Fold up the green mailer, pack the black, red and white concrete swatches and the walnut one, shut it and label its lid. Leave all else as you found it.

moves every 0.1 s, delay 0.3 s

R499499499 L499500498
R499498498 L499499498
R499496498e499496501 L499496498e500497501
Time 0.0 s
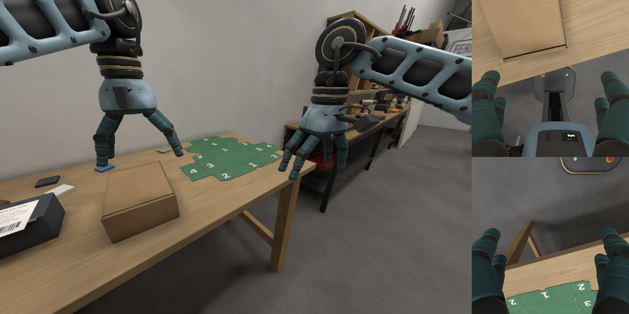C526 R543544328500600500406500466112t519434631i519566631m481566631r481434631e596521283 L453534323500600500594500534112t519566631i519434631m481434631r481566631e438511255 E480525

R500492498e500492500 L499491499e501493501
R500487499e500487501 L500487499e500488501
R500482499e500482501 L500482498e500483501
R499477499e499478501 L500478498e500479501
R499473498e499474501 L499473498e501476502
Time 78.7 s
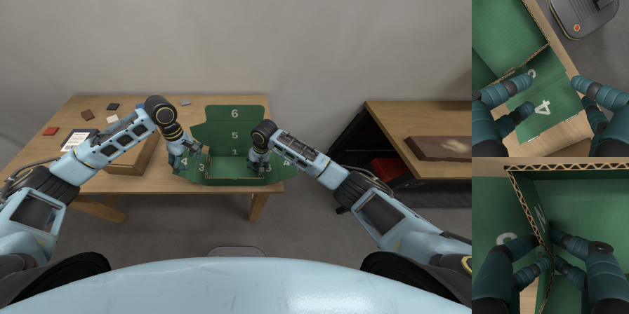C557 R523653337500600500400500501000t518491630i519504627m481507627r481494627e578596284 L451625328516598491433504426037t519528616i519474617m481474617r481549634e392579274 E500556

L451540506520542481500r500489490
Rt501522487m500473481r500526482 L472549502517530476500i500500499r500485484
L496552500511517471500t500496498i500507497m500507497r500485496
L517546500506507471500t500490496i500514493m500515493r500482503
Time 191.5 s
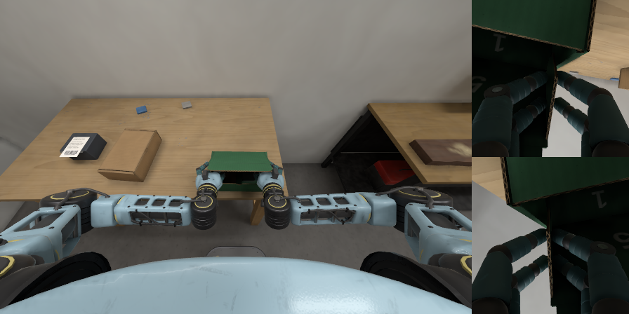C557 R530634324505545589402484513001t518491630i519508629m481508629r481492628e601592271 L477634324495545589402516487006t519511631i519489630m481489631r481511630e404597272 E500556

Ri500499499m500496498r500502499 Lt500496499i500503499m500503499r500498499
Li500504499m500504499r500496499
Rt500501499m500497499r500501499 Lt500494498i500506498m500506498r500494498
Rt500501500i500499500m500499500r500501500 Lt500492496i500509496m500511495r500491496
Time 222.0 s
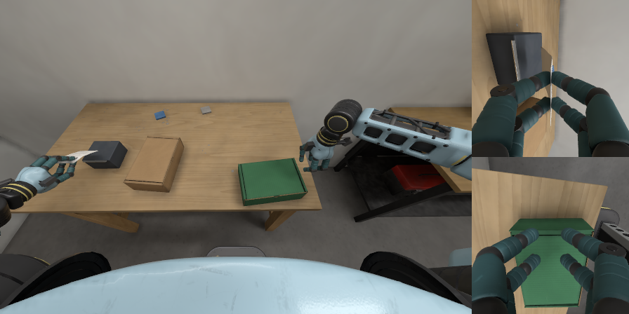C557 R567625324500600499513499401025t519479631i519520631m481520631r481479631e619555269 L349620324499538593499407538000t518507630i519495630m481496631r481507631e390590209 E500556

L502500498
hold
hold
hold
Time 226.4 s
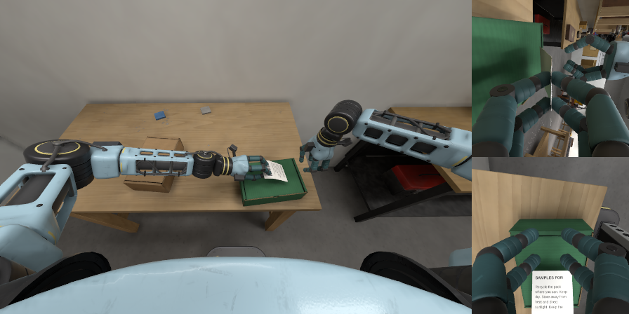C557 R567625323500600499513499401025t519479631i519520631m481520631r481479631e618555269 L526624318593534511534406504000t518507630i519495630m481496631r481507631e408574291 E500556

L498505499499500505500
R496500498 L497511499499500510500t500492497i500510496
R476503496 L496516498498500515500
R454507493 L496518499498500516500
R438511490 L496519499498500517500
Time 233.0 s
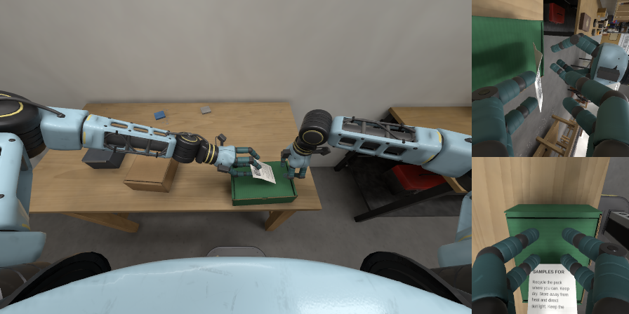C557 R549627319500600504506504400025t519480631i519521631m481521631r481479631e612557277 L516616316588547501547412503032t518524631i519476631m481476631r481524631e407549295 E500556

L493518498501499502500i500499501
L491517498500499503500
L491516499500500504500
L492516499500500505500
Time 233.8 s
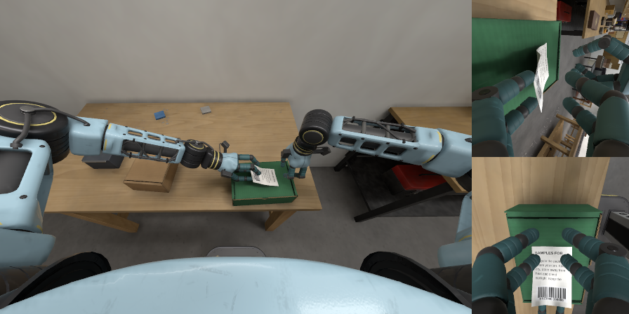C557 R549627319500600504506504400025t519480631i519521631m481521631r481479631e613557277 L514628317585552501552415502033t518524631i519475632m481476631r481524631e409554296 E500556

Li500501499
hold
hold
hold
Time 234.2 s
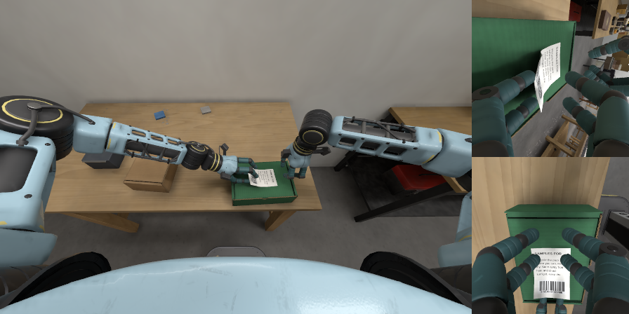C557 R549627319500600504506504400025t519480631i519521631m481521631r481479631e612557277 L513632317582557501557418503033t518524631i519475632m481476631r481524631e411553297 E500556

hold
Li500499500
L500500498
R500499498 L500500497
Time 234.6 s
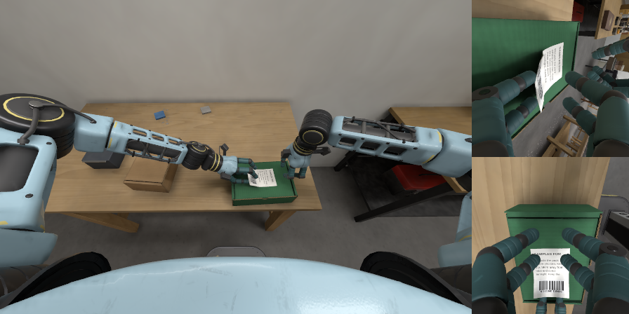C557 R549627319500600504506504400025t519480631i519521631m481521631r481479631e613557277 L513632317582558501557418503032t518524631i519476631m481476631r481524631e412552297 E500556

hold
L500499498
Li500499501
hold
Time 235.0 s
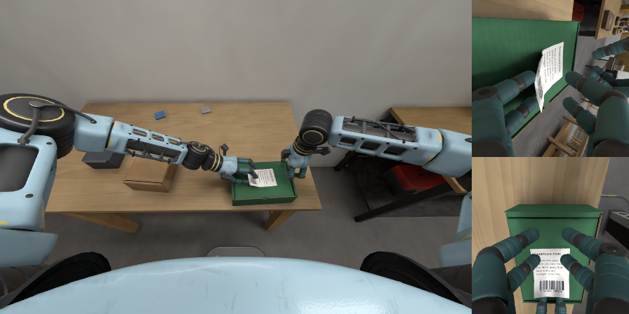C557 R549627319500600504506504400025t519480631i519521631m481521631r481479631e613557277 L513632316582558501558418503032t518524631i519476631m481476631r481524631e412552297 E500556

hold
hold
Li500501500
R498500499
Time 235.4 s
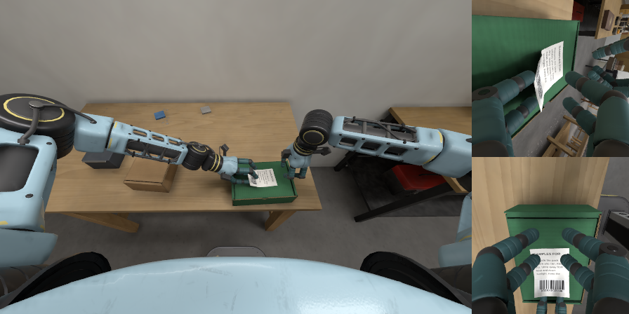C557 R549627319500600504506504400025t519480631i519521631m481521631r481479631e613557277 L513632316582558501557418503033t518524631i519475631m481476631r481524631e412552297 E500556

R482505498
R462511496
R455517495e470509530
R460520496
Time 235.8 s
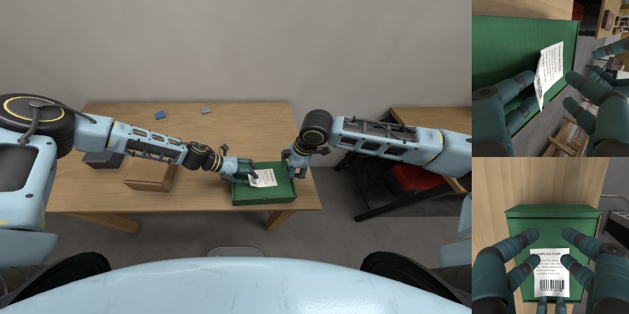C557 R548627319500600504506504400025t519480631i519521631m481521631r481479631e612558278 L513632316582558501557418503033t518524631i519475632m481476631r481524631e412552297 E500556

R474519497 Li500501499
R486517497
R494515498
R496514498
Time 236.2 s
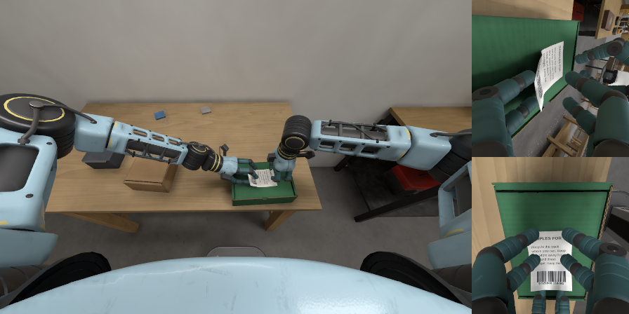C557 R536632318500600503506503400025t519480631i519521631m481521631r481479631e603561286 L513633316582557501557418503033t518524631i519475632m481476631r481524631e412553297 E500556

R497514499 Li500499500
R496513499
R497510499
hold
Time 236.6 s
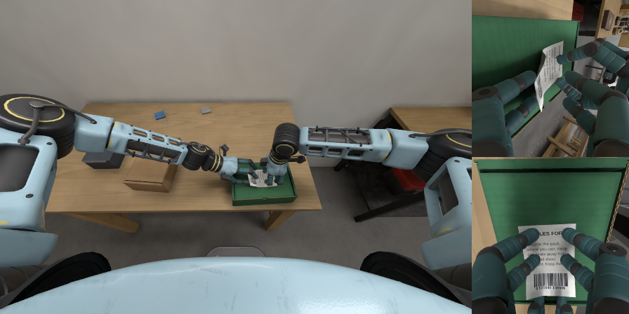C557 R533638317500600503506503400025t519480631i519521631m481521631r481479631e601563287 L513633316582558501558418503032t518524631i519476631m481476631r481524631e412553297 E500556

hold
Ri500500501m500500501
Rt500501500i500498500m500499500r500502500
Rt500505499i500493498m500493498r500507498
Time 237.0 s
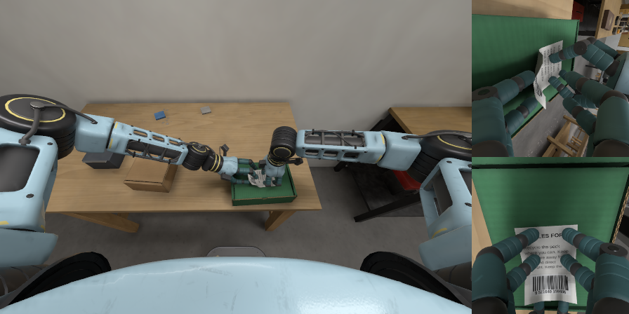C557 R532640318500600504506504400025t519480631i519521631m481520630r481479631e600564288 L513633317582558501557418502033t518524631i519475631m481476631r481524631e412553298 E500556

Ri500492498m500492498r500509498 L498500500i500501500
Rt500505499 L494501501499500502500
Rt500502500i500497500m500497500r500503500 L490501502499499503500
Rt500500501i500501501m500501501r500499501 L488501501500499505500
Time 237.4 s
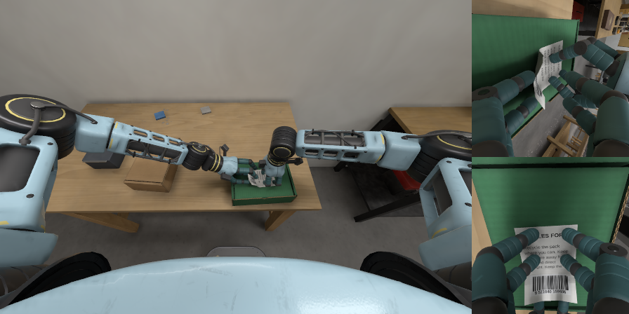C557 R532640318500600504506504400019t519482630i519517629m481516629r481483630e600564288 L513633317582557501557418503033t518524631i519475631m481476631r481524631e412553298 E500556

Ri500503501m500503501r500497501 L486501500500499505500
Rt500499501i500504501m500504501r500496501 L486501500500500506500i500503499
Rt500498501m500505501r500496501 L488501499500500505500
Ri500504501r500496501 L494501499i500501500
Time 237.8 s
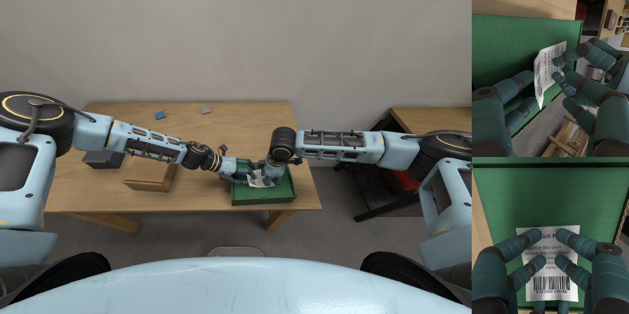C557 R532640318500600505506505400014t518483630i519514629m481513629r481486629e600564288 L511633317580560500560420504034t518524631i519474632m481476631r481524631e412550297 E500556

Rt500498501m500504502r500496501
Rr500496501
Ri500504501
Rt500498501m500504501
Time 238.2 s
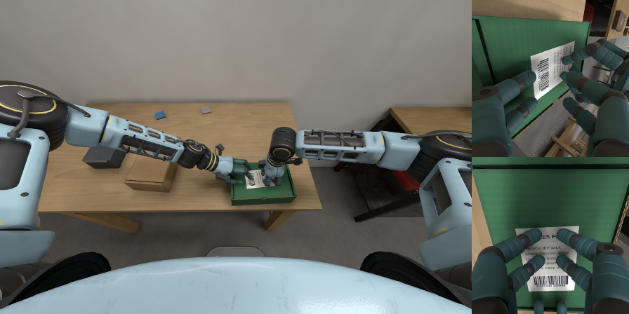C557 R532640318500600504506504400016t519483630i519515629m481515629r481485630e600564288 L508634317577564500564423504032t518524631i519476631m481476631r481524631e413547298 E500556

Rr500497501
hold
hold
L501500500
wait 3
R501498498t500497501 L490490499
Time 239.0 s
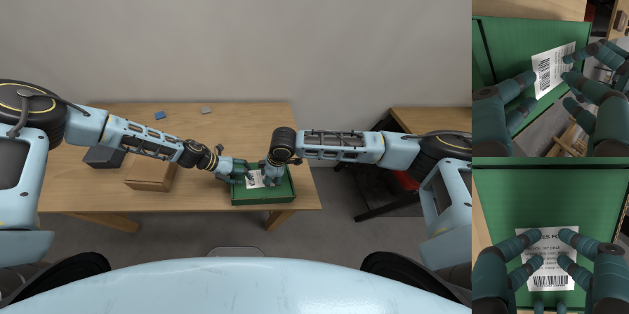C557 R532640318500600504506504400018t519483630i519517629m481516629r481483630e600564288 L508634317577564500564423504032t518524631i519476631m481476631r481524631e413547298 E500556

R500493498 L478480497
R494488499i500502501m500503501 L464472492
R485486498i500502501m500503501r500498500 L455470487
R476489497m500502501r500498500 L449471482e459474465
R475493498500501500500 L455476484e459485464
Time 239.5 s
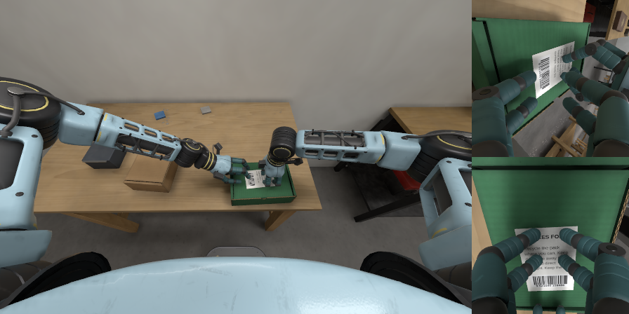C557 R532639317500600504506504400022t518480631i519519630m481518630r481481631e600564288 L503630316577564501564423504032t518524631i519476631m481476631r481524631e408542294 E500556

R482497499 L471485489
hold
hold
hold
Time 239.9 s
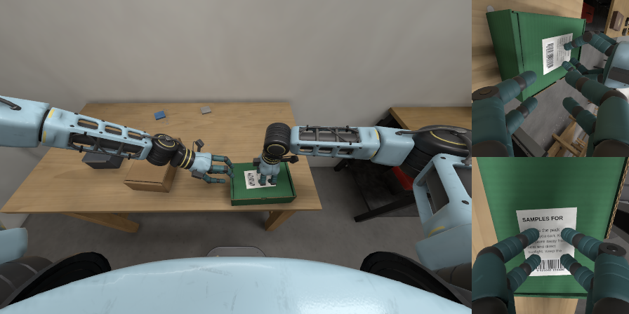C557 R525636317500600504506504400024t518480631i519520631m481521631r481480631e596564292 L489621312577564501564423504032t518524631i519476631m481476631r481524631e395535283 E500556

hold
hold
R489501498 L478488490
R480503498 L461480483
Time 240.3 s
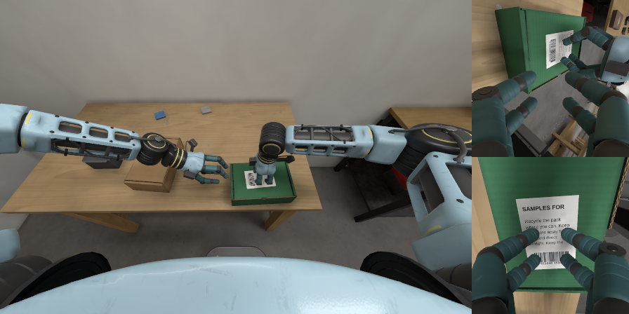C557 R524636317500600503505503400024t518480631i519520631m481521631r481479631e595564292 L487621311577564500564423504032t518524631i519476631m481476631r481524631e394535282 E500556

R480507498 L462481484
R486509498 L476490489500500501500
R495512499
R501513500 L500499499
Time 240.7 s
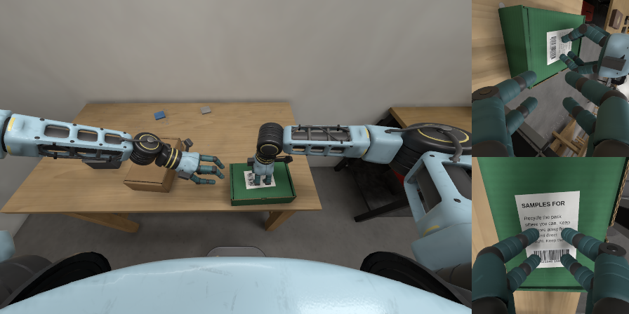C557 R520636317500600503505503400024t518480631i519520631m481521631r481479631e591565294 L479617308577564501564423504032t518524631i519476631m481476631r481524631e384537270 E500556

R503510500
hold
hold
hold
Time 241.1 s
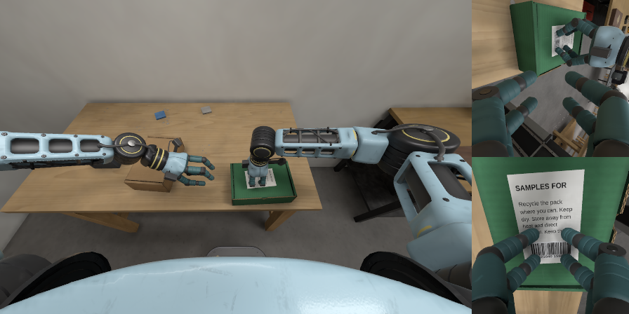C557 R518640317500600503505503400024t518480631i519520631m481521631r481479631e590567295 L476615307576564501564424504032t518524631i519476631m481476631r481524631e382539268 E500556

Ri500501501
hold
hold
hold
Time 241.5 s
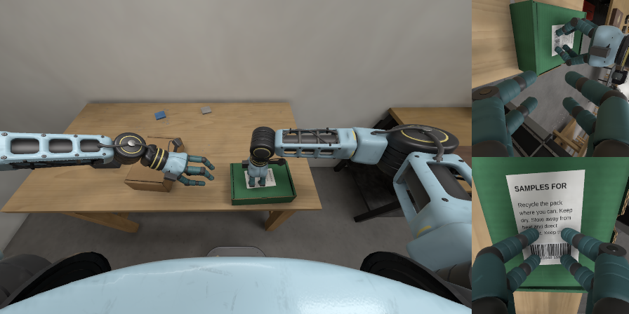C557 R518640318500600503505503400024t519480631i519520631m481520631r481479631e590567295 L476615307576564500564424504032t518524631i519476631m481476631r481524631e383539269 E500556

Ri500502501 L501499500
Rt500499501 L502498500
Rr500500501
Rm500500501 L502499500
hold
Ri500502501m500500501 L501500500
hold
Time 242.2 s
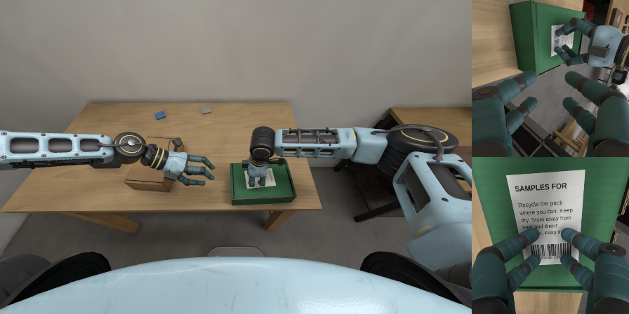C557 R518640318500600504505504400024t518480631i519520631m481521631r481480631e590567295 L476615308576564500564424504032t518524631i519476631m481476631r481524631e383538269 E500556

R502501500t500486501i500515501m500513501r500487500 Lt500512500i500488500m500488500r500512500
R502494500t500473500i500528500m500526500r500475499 Lt500517500i500483500m500483500r500517500
R506480500t500471498i500531498m500529499r500472498
R514462499i500520498r500485499
R528455498t500499499i500503499m500504499r500497500
R545460497t500506501i500494501m500496500r500503501 Li500498500
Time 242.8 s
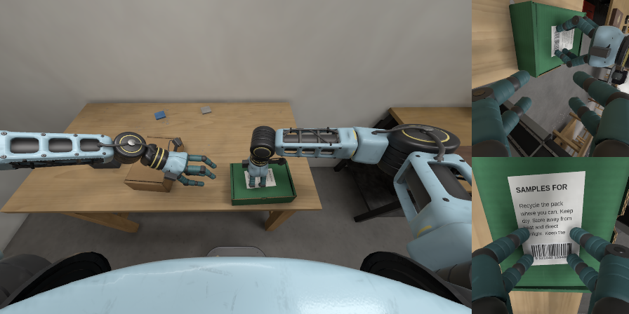C557 R519638317500600503505503400067t518457632i519541632m481540632r481461631e591566294 L476615307576564500564424504059t518539631i519463631m481463631r481537631e382538268 E500556

R558472496t500507502i500493501
R567482496m500496500r500502500
R570488495t500502500e547485454
R571490495r500501500
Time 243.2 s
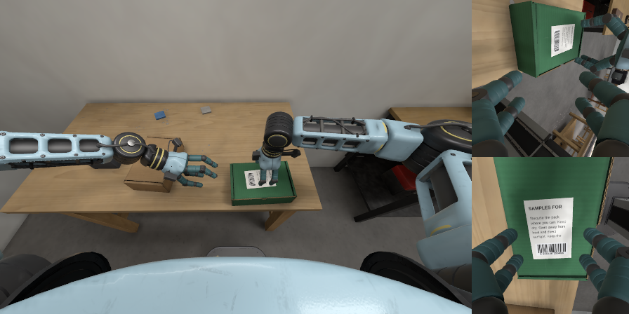C557 R531625317499600504505504400070t518457631i519543631m481543631r481458631e602560288 L476615307577564500564423504065t518541631i519460631m481459631r481541631e382538268 E500556

R571491494
R571492494
R559494495
R537496496
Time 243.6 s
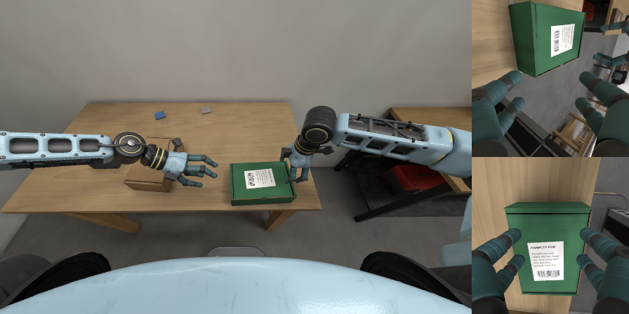C557 R553621316499600504505504400066t518459631i519542631m481542631r481459631e617555272 L476615307576564500564424504065t518541631i519459631m481459631r481541631e382538268 E500556

R517498498
hold
hold
hold
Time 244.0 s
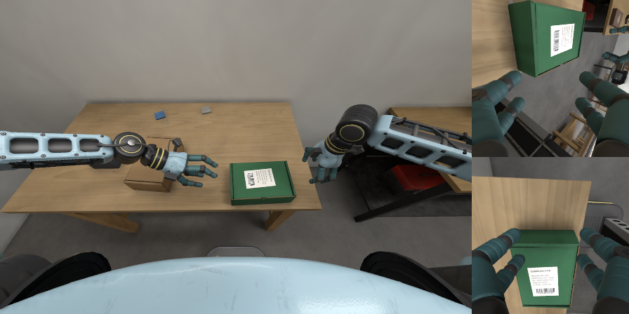C557 R568620315499600504505504400066t518459631i519542631m481542631r481459631e623554260 L476615307576565500564424504065t518541631i519459631m481459631r481541631e382538268 E500556

hold
hold
L499500498
L499500498
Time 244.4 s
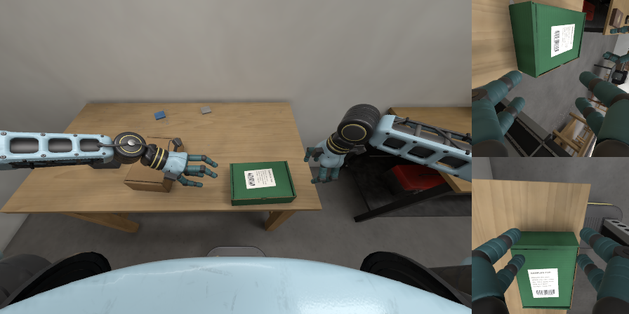C557 R569620315500600503505503400066t518459631i519542631m481542631r481459631e623554260 L476615307576565500564424504065t518541631i519459631m481459631r481541631e382538268 E500556

hold
hold
hold
hold
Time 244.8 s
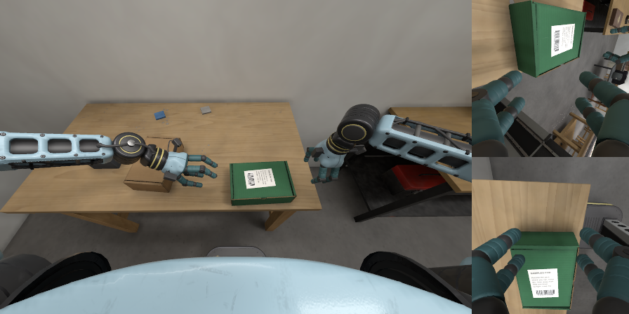C557 R569620315500600503505503400066t518459631i519542631m481542631r481459631e623554260 L476615307576564500564424504065t518541631i519459631m481459631r481541631e382539268 E500556

hold
hold
hold
hold
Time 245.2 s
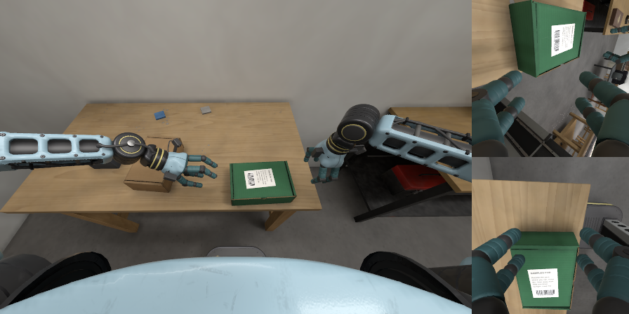C557 R568620315500600503505503400066t518459631i519542631m481542631r481459631e623554260 L476615307576565500564424504065t518541631i519459631m481459631r481541631e382539268 E500556

hold
hold
hold
hold
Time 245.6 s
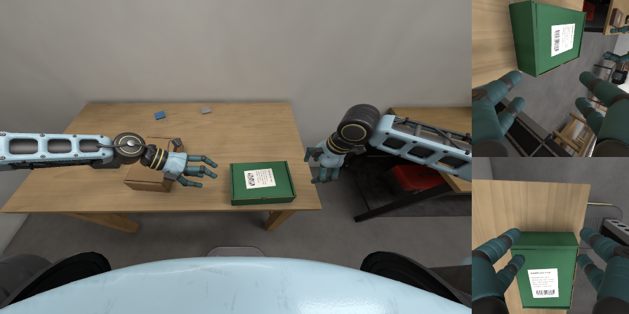C557 R568620315500600503505503400066t518459631i519542631m481542631r481459631e623554260 L476615307576565500564424504065t518541631i519459631m481459631r481541631e382539268 E500556

done
